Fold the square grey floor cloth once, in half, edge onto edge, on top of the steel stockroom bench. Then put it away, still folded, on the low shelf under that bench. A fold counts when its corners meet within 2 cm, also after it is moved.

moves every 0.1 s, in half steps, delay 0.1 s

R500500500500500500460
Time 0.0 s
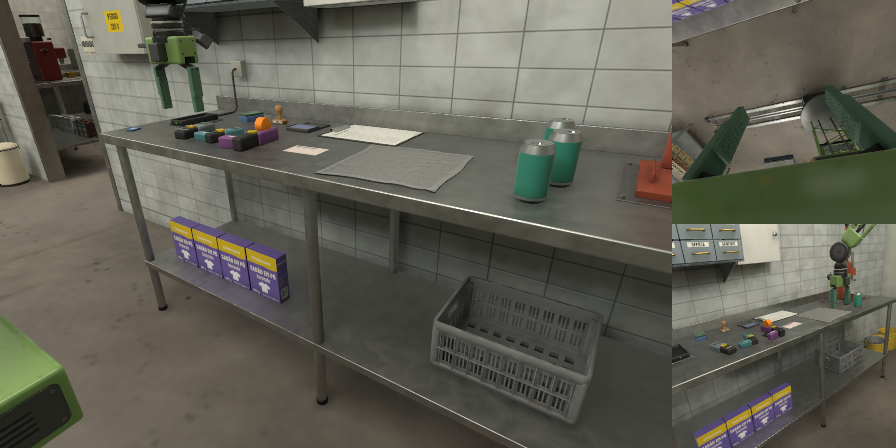C526 R411537485500600500582500443104e394398400

R512504498500506500460
R532508496500514500460
R559514494500524500460
R581520493500534500462
R600526489500542500500
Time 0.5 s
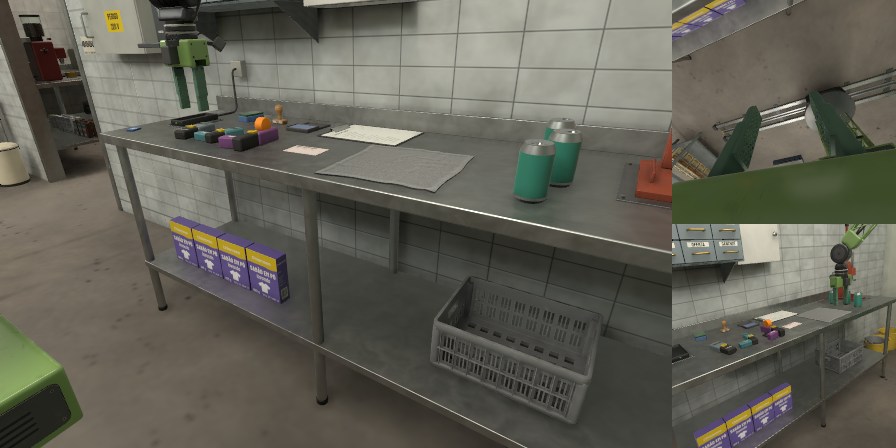C526 R423540484500600500571500430050e400400401

R610528487500548500500
R617528486500550500500
R618530488500550500500
R618528488499550498500
R617528486499548498500
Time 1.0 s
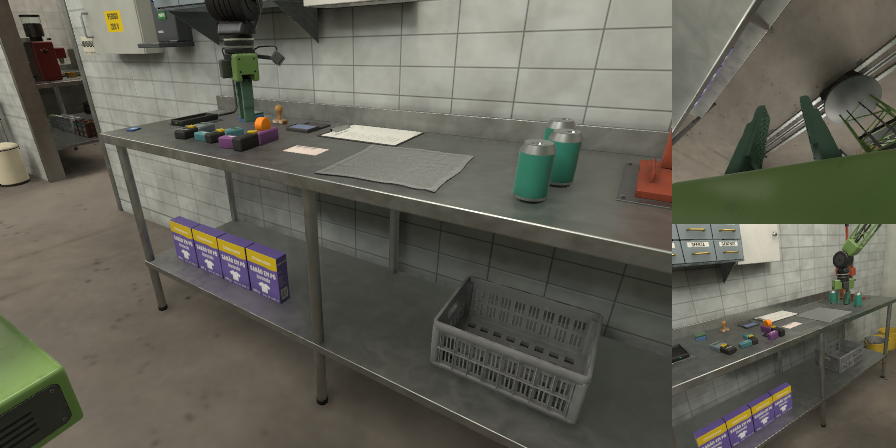C526 R455548481499600500532500405040e418406406

R617530486501548497500
R617530486501550497500
R615530487500550500500
R616528489500550500500
R618528488499550498500
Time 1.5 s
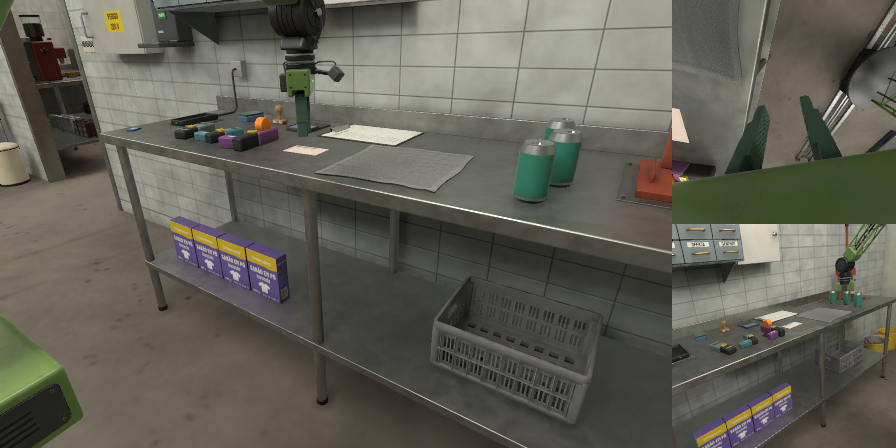C526 R487556478499600500485500401040e438414409

R617530486501550497500
R617530486502550499500
R615528487500548500500
R615530487499548498500
R615530487499548498500
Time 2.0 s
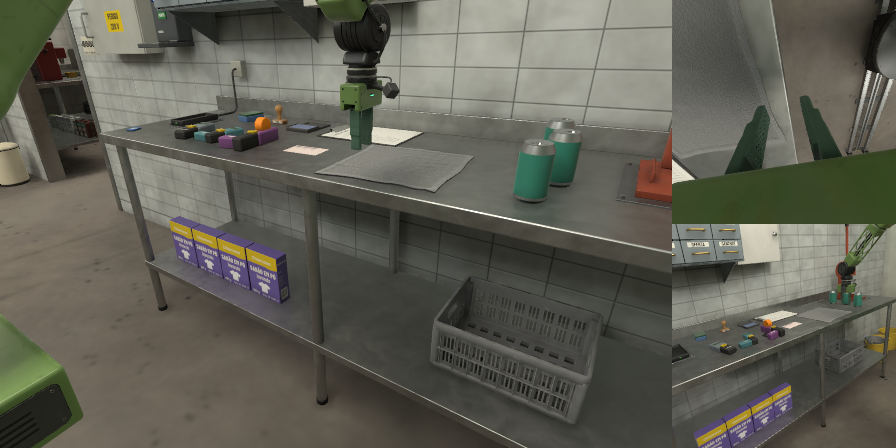C526 R519564475499600500441499419040e459426410

R606530488501540497500
R592534491502530499500
R576538491500518500500
R568542493
R554538494501502497500
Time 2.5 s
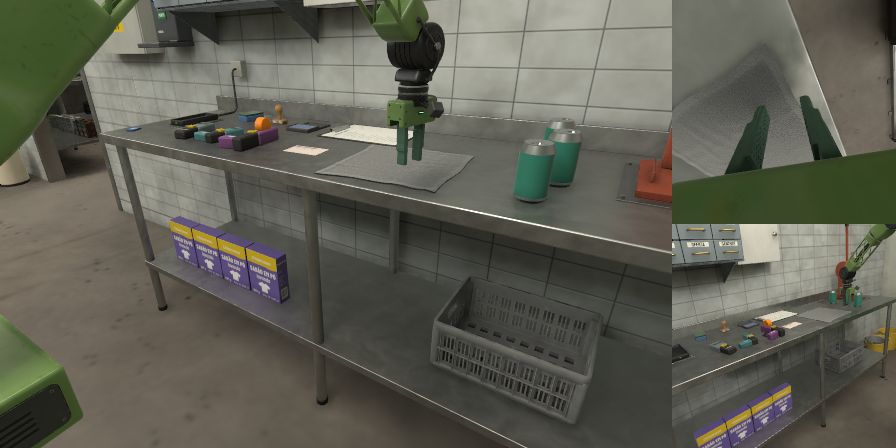C526 R543574473499600500424499436040e476440412

R541530495
R524516498
R510508501
R500500500
hold
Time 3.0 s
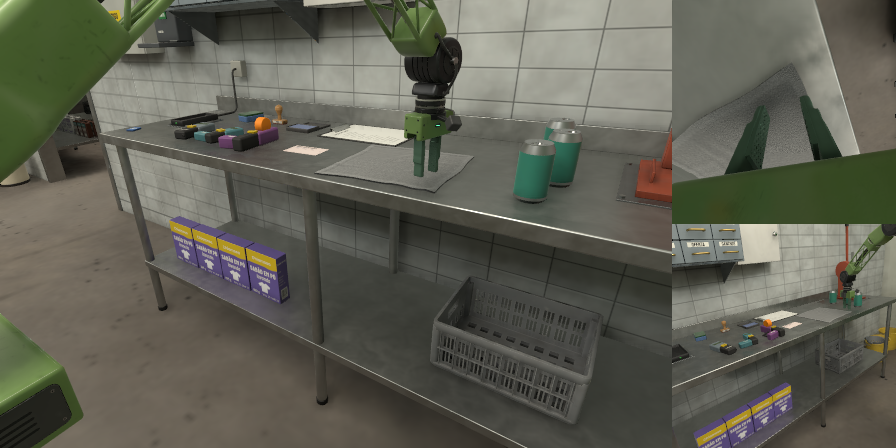C526 R549578472500600500423500436040e480444412

hold
R498502501
R497506499
R496510500
R496510500
R494510501
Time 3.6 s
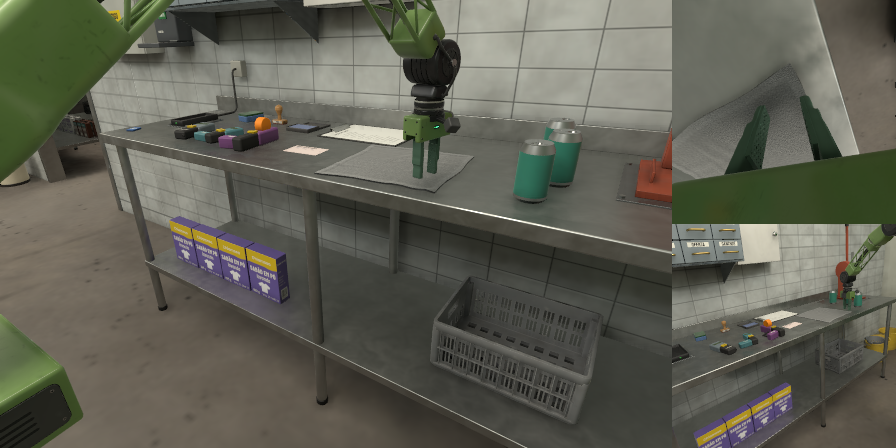C526 R548580472500600500423500436040e480444413

R495510499
R496510500
R497510499
R498510501
R500510500
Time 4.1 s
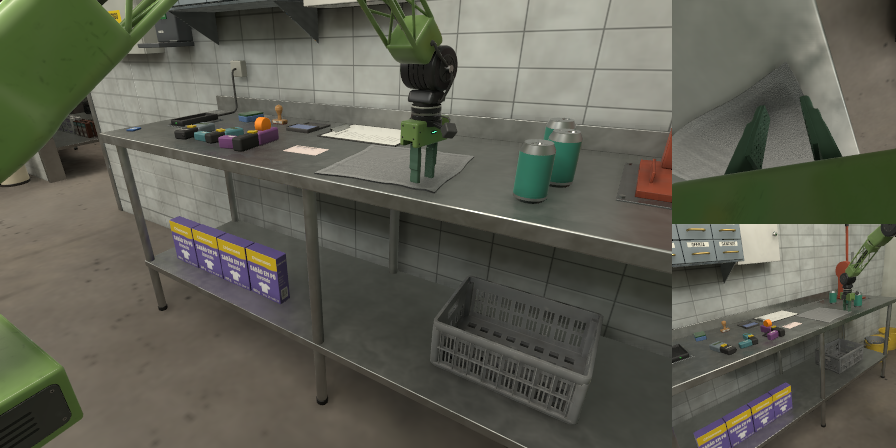C526 R547582472500600500423500436040e480445414

R500512500
R500512500
R500510500
R500510500
R500510500
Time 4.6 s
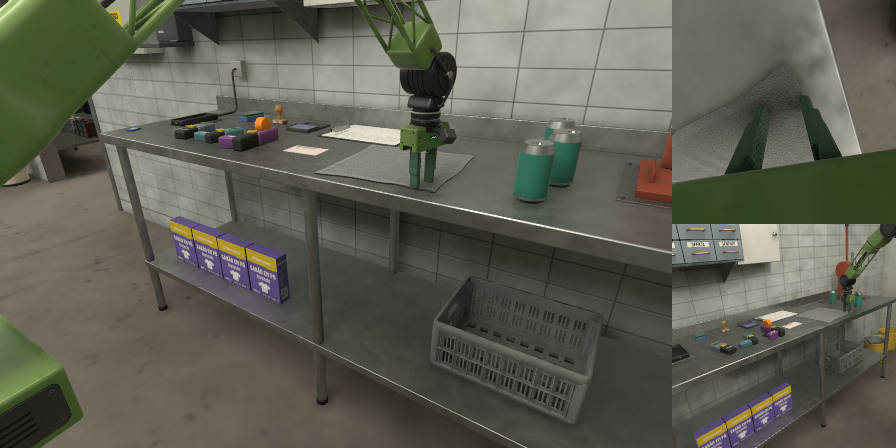C526 R547585472500600500423500436040e481446414

R500512500
R500500500
hold
hold
hold
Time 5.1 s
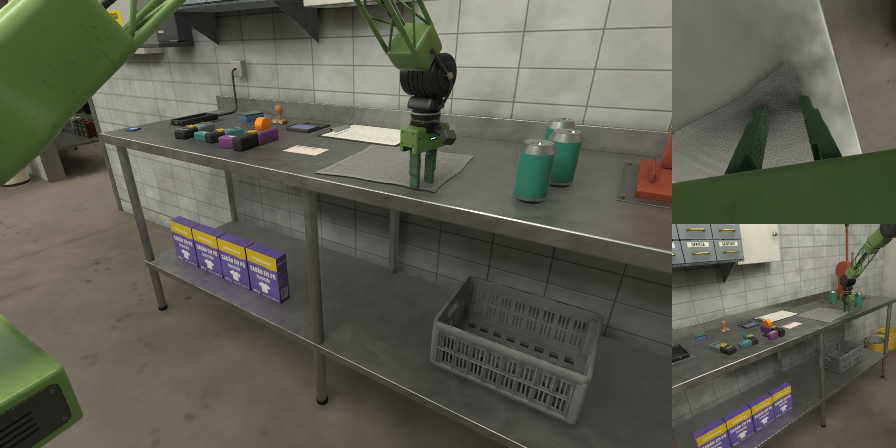C526 R547586472500600500423500436040e481446414

hold
hold
R503506501498500501490
R506510503498500501490
R507508505500498500490
R506504503500498500490
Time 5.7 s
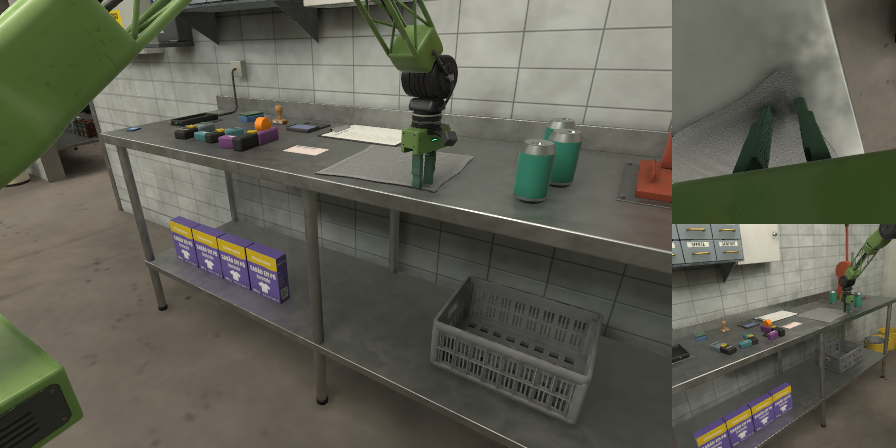C526 R548586473500600500424500435030e482448415

R507506505500500500490
R506504506500500500490
R504502502500500500490
R503502501500500500490
R500500500500500500495
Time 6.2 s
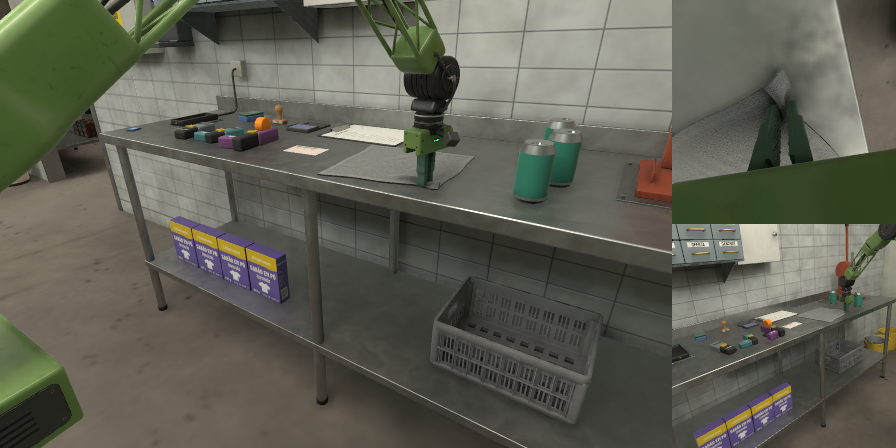C526 R549587474500600500424500435009e483449416

hold
hold
hold
R505480504
R509460511500496500490
R518440524500490500500
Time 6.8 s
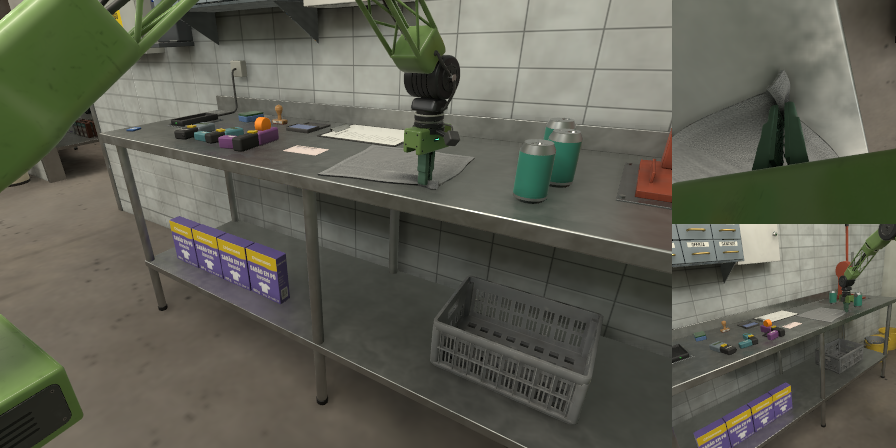C526 R550584474500600499424499435005e482448415

R529434539500484500500
R540440553500478500500
R548450564500472500500
R555468572500470500500
R557482576500468500500
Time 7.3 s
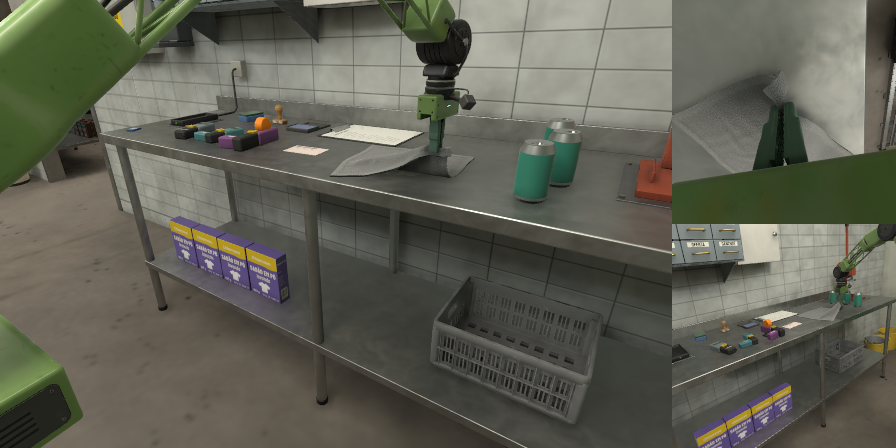C526 R559568488499600499438499421004e484454420

R559498579502466499500
R559512579502466499500
R554526570502470499500
R547540563500472500500
R536540546500480500500
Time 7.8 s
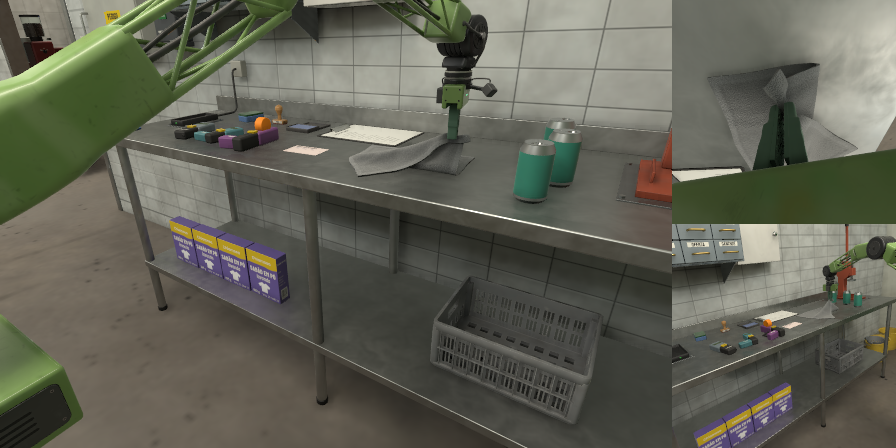C526 R574570508499600499463499407004e494482433

R522534531502488499500
R510516513502494499500
hold
R500502500500498500500
hold
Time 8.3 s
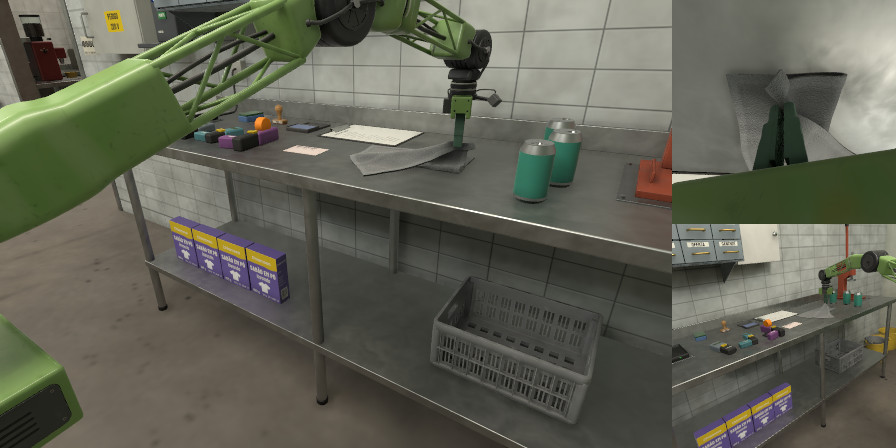C526 R578576514500600500471499404004e496490436

hold
R499508503500498500500
R498514504
R500524507500496500500
R504530507
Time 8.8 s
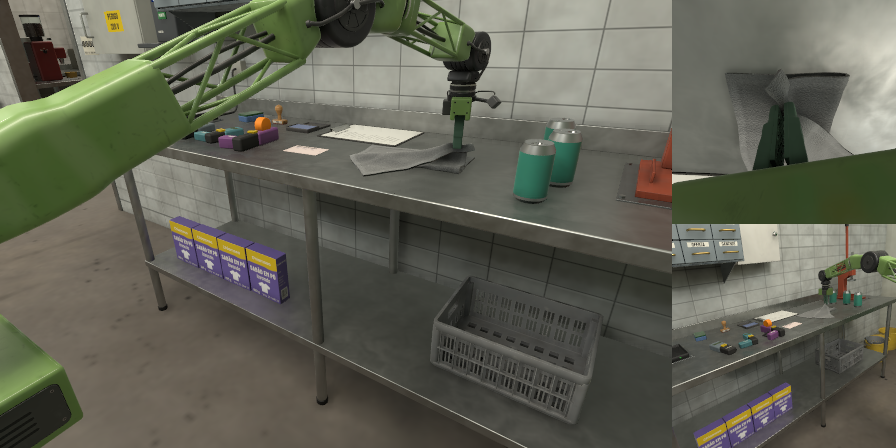C526 R578578514500600500472499404004e496492436

R506532506500496500500
R502524503500498500532
R501508502
R501496502
R500492500
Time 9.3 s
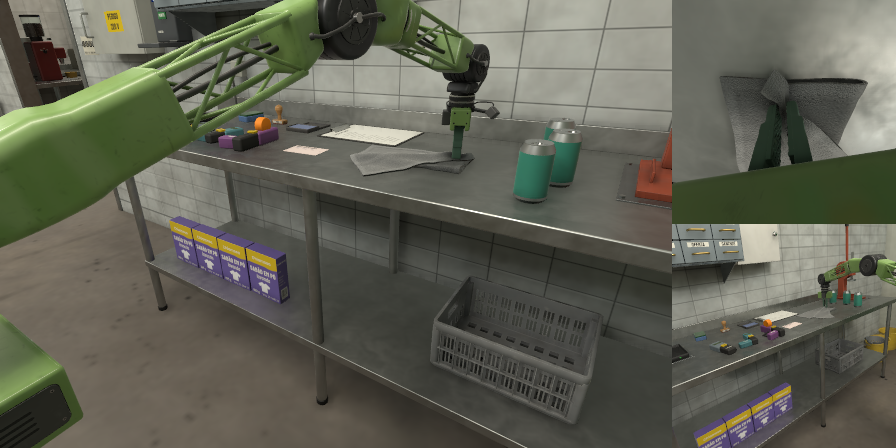C526 R578583515500600499474499403021e497496437

R500488500
R500476500
R500462500
R495446499
R485440497500502500500
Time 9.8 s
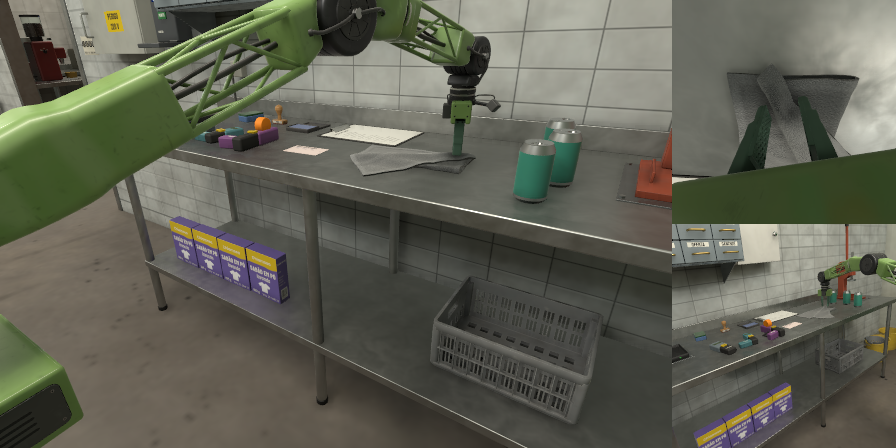C526 R578576515500600500474500403036e496492437

R457452490500506500500
R430470482500510500500
R407484479500512500500
R398494478500512500500
R392498477500514500500
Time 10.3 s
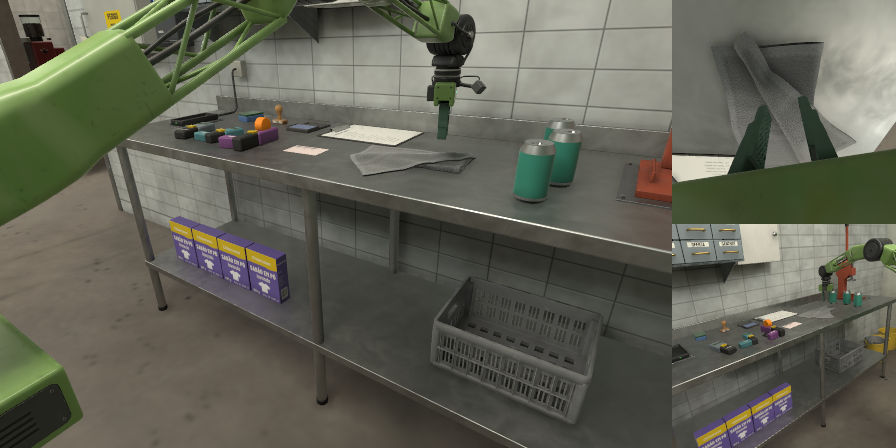C526 R562567511500600500467500406036e483466432

R393498474498514501500
R391498475498514501500
R394498476501514502500
R398500475501514502500
R410506476498512501500
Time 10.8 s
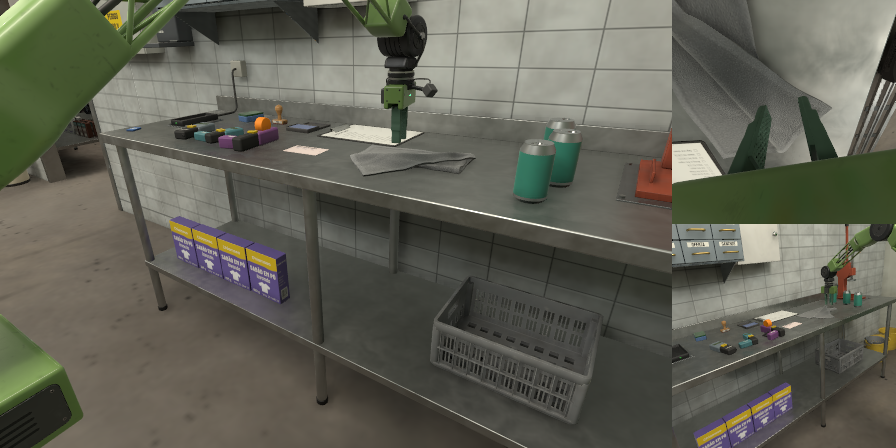C526 R532567504500600500454500411036e466444427

R432522477498508501500
R457536476
R478540478
R488530484
R495514491
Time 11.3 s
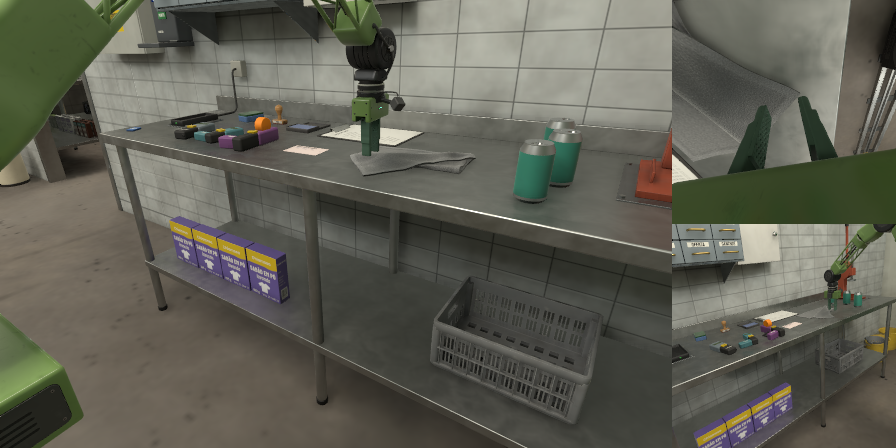C526 R519574497500600500450500413036e461440426

hold
R500500500
hold
hold
hold
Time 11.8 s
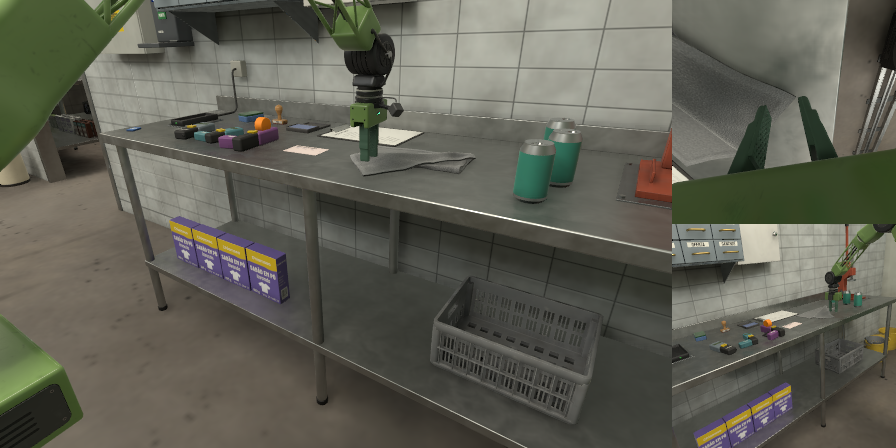C526 R518576497500600500450500413036e461440426

R494516501500504500500
R488534502500506500500
R489544504500504500500
R494540501500502500500
R497532499500502500500
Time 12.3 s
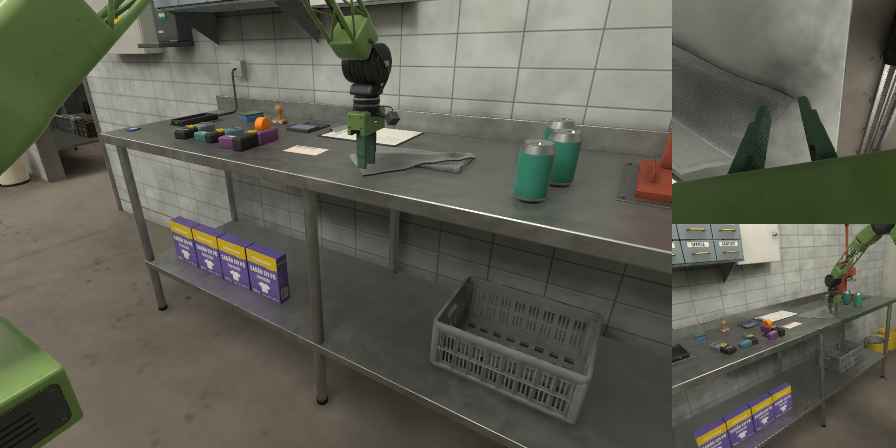C526 R516583497500600500447500415036e462444429

R498522501500502500488
R499512503500500500500
R503506505500500500476
R503504505
R503502505500500500493
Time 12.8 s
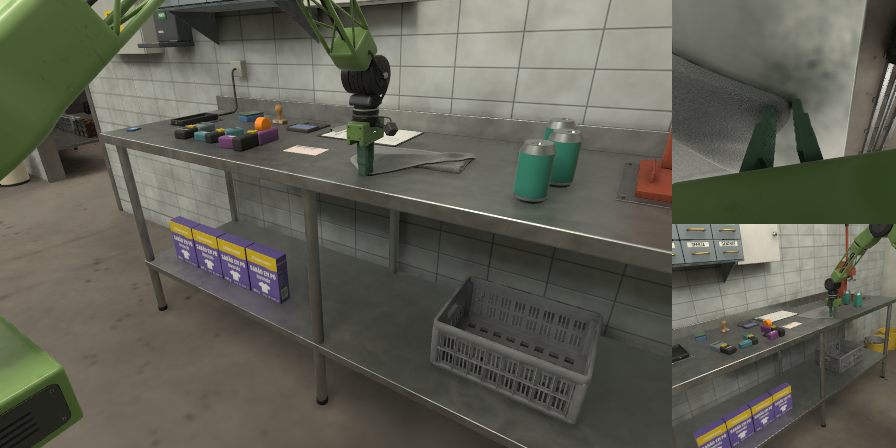C526 R517587498500600500447500415012e463446431

R503500505500500500494
R504502507
hold
hold
hold
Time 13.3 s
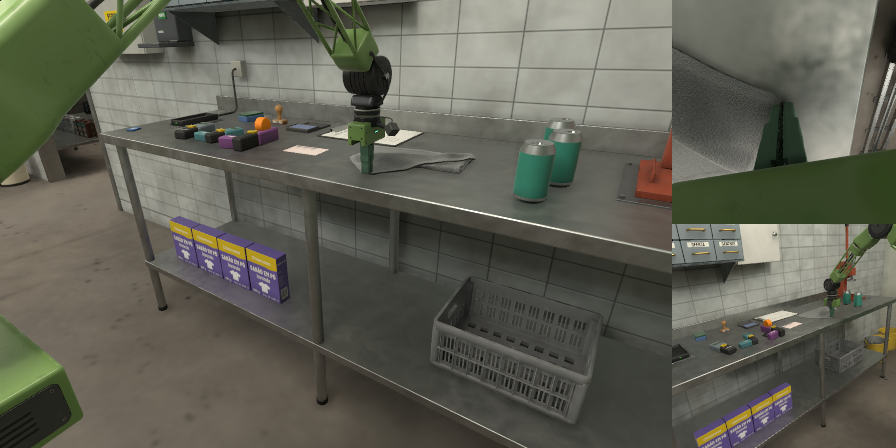C526 R517587499500600500447500415003e464447431

R504482502500498500500
R509464508500496500500
R514444520500492500500
R516438532500488500500
R520436546500482500500
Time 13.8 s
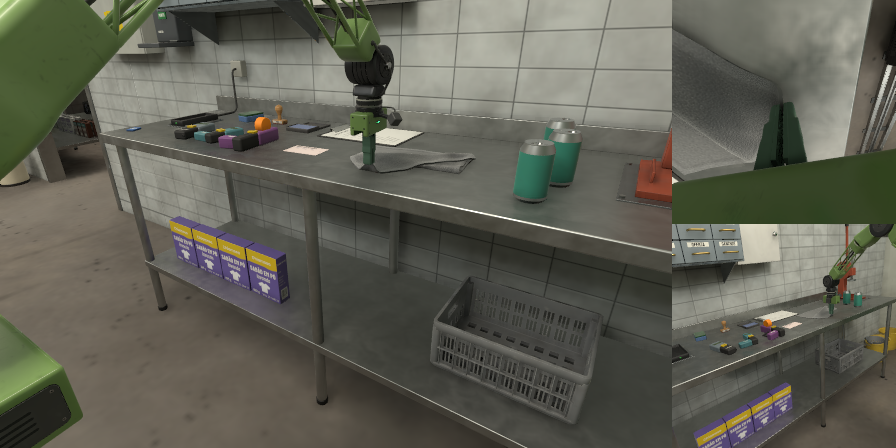C526 R519578502500600500450500413003e462444430

R522442559500478500500
R522454570500474500500
R520462576500472500500
R521474580500470500500
R520484583500470500500
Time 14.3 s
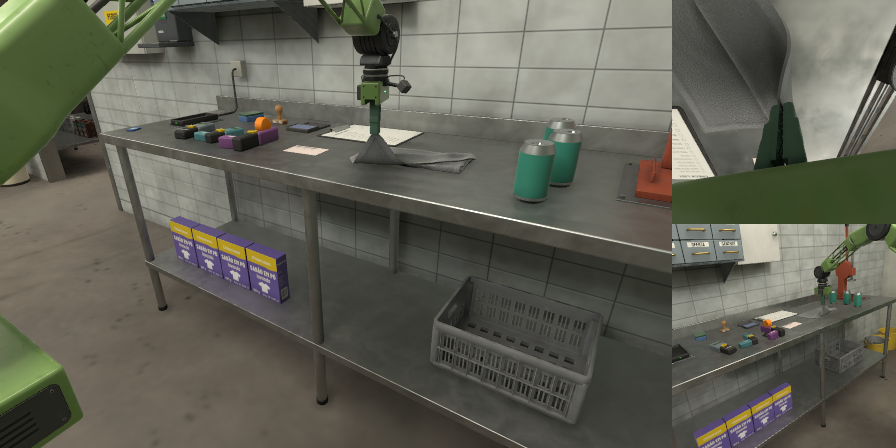C526 R525564520500600499472499404003e463453438

R517494587500468500500
R516502588502468499500
R515516586502468499500
R513526583500470500500
R509538576500472500500
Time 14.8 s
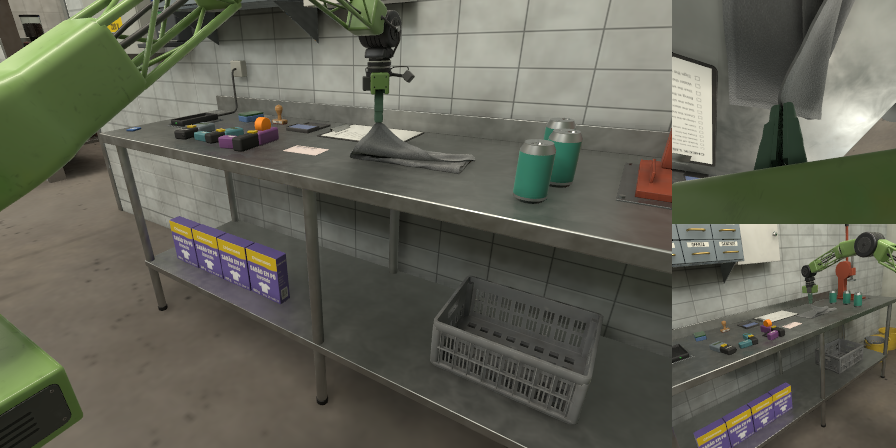C526 R529564543500600499501499400003e466476453

R506544563502476499500
R503536545503484501500
R501528530501490502500
R502514515
hold
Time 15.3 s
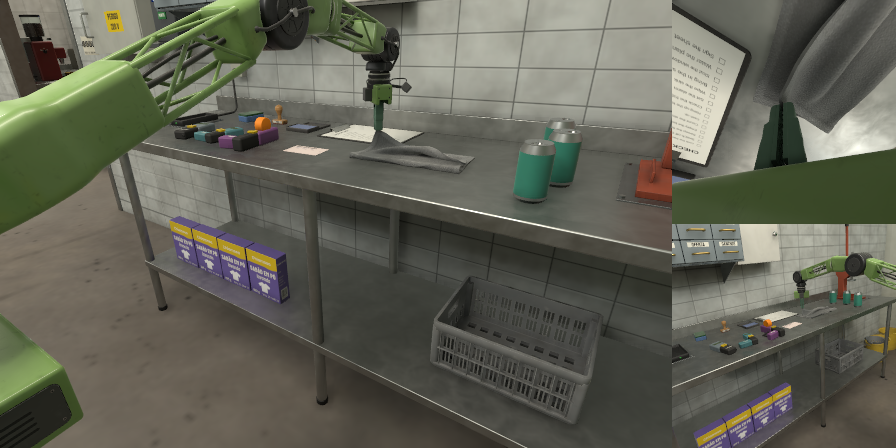C526 R530573557499600499518500402003e468494461

R500500500
hold
hold
R497510502500498500500
R494520506500496500500
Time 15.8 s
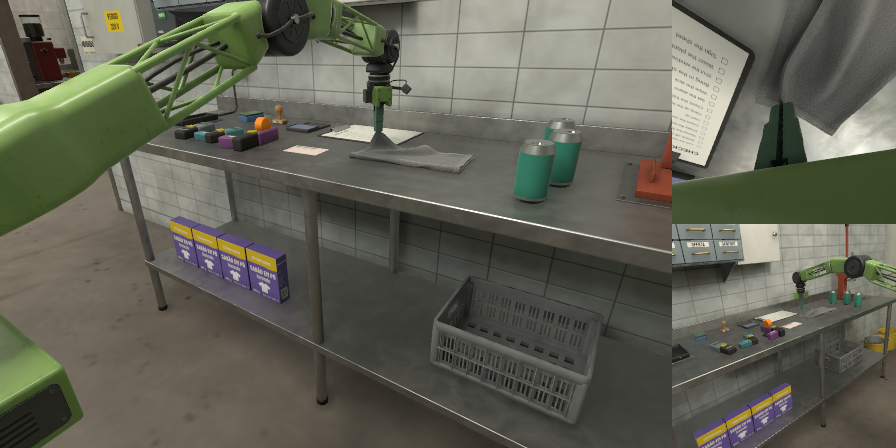C526 R530573557499600500518500402003e468495461

R494530510500496500500
R495534512502496499500
R496532509502496499500
R496526505500498500533
hold
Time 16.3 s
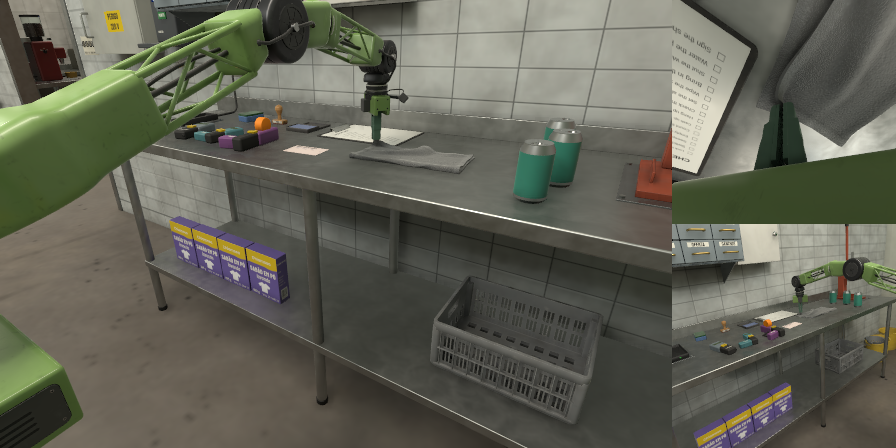C526 R528581559499600500522500402003e467499463

R500500500
R500490500
R500488500
R500476500
R499458498500496500510
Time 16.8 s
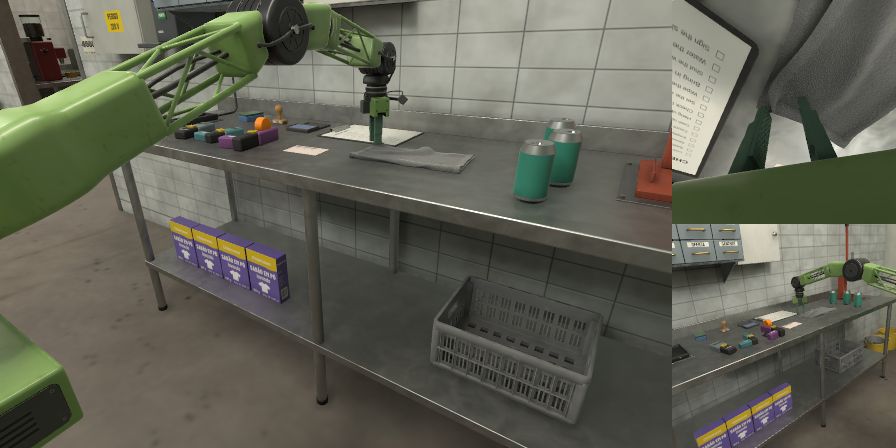C526 R528580559499600500522500402036e467498463

R495454496500484500500
R491462492500470500500
R483480487500452500500
R477498481500436500500
R475508480500430500500
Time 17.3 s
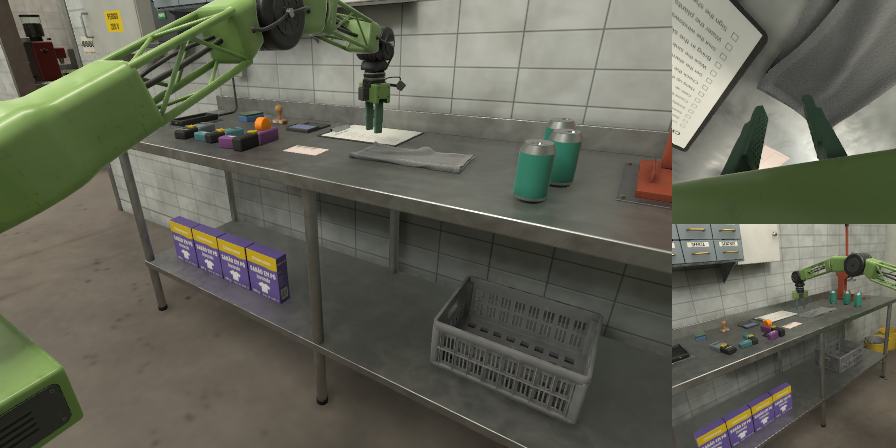C526 R525572557499600500549500413046e464488460

R476506479500434500500
R482504485500446500500
R487504489500462500500
R493502495500480500500
hold
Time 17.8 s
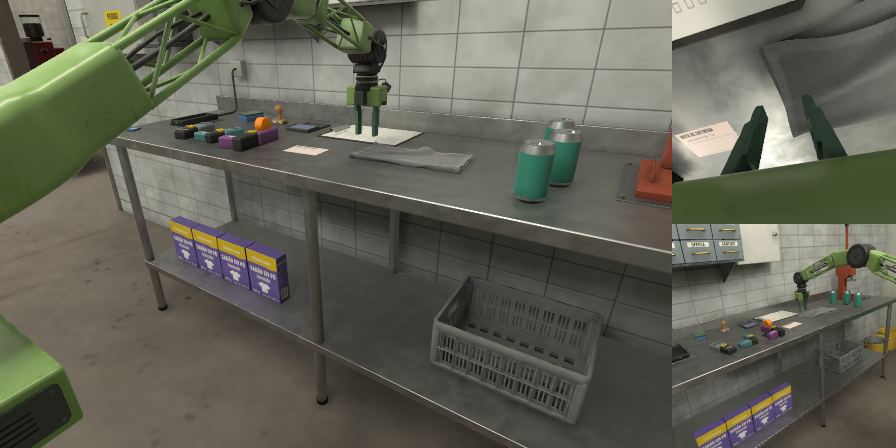C526 R520573553500600500584500446046e462480458

hold
hold
R507512492
R515524482
R521532476
